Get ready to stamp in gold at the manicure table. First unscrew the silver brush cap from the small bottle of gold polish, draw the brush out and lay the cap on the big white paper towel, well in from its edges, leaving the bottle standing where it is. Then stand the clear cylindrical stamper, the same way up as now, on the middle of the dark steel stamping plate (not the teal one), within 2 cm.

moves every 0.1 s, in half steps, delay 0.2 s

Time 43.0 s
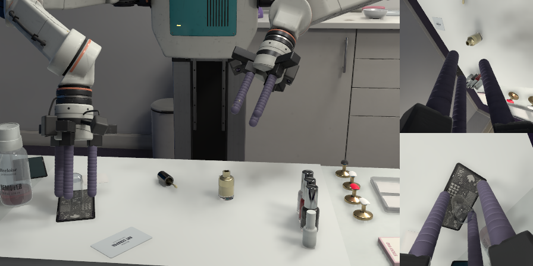C518 R439602463500593464500464407053e389520569 L518574492461570441539571559040e627504575

hold
R499488506
R500468512
R500442520
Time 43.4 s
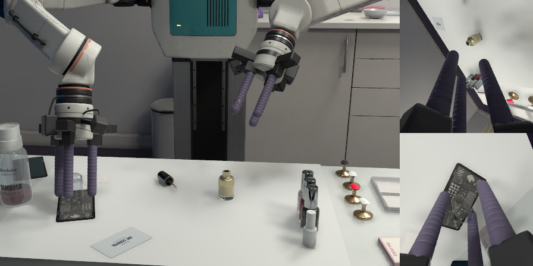C518 R439602463500593464500464407053e389519569 L518574492461570441539571559040e627504575

R499418528e479468514
R498404530
R498400530
R499408526
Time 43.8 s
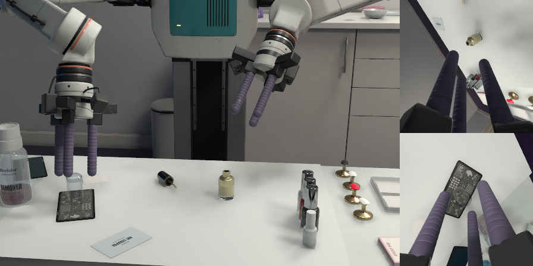C518 R438588468500593464500464407053e383512573 L518574492461570441539571559040e627504575

R500428522
R499454514
R499480506
R499494504
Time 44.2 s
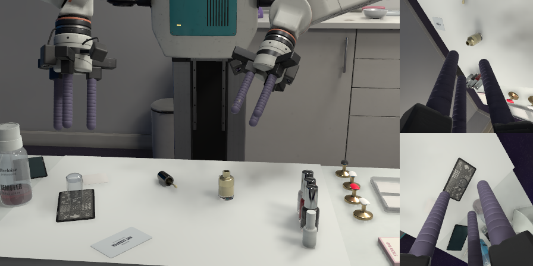C518 R438570473500593464500464407053e381503576 L518574492461570441539571559040e627504575

hold
hold
R500498502
hold
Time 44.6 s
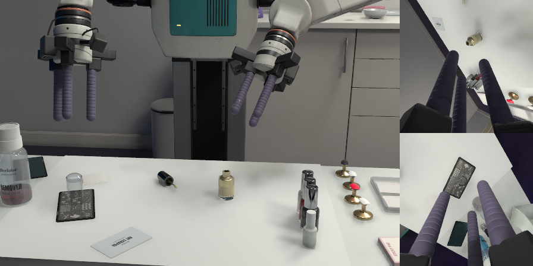C518 R438569473500593464500464407053e381503576 L518574492461570441539571559040e627504575

hold
hold
hold
hold
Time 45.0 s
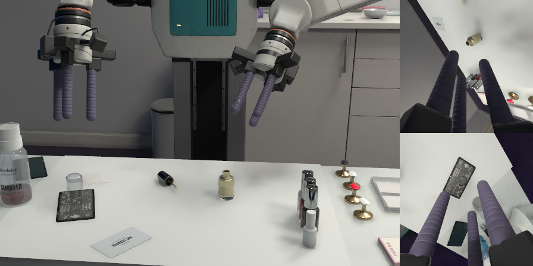C518 R438569473500593464500464407053e381503576 L518574492461570441539571559040e627504575

hold
hold
hold
hold
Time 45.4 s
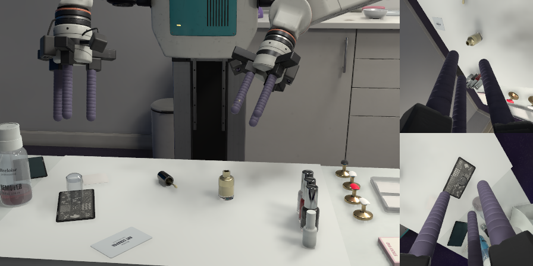C518 R438569473500593464500464407053e381503576 L518574492461570441539571559040e627504575

hold
hold
hold
hold
